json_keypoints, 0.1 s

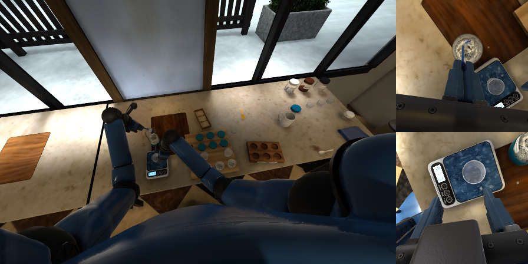R 460 139 159, 7 42 -91, 98 -18 -1, 66. L 618 229 240, 34 -21 -92, -70 -70 -10, 6. Base. Head -10 57. Camera 99 -12 922, 53 -10 -84, -18 -98 0
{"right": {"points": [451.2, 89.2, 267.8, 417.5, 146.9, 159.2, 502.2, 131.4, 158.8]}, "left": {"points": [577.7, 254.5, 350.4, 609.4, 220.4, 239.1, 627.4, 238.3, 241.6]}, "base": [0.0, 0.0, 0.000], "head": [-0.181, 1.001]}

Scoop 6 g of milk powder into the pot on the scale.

{"right": {"points": [451.4, 88.9, 267.8, 417.7, 146.7, 159.3, 502.4, 131.2, 158.8]}, "left": {"points": [566.1, 240.8, 371.5, 592.8, 215.9, 256.7, 607.0, 229.8, 258.8]}, "head": [-0.181, 1.000]}
